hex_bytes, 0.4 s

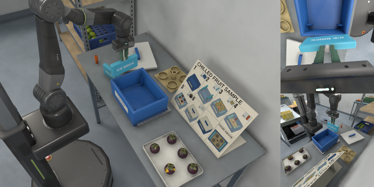R -88 883 1062, -1 100 0, -82 -1 -58, 17. Base. Camera 1130, 0 74 67, 100 0 0

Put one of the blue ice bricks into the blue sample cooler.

9797977D680580690CFFF800800800
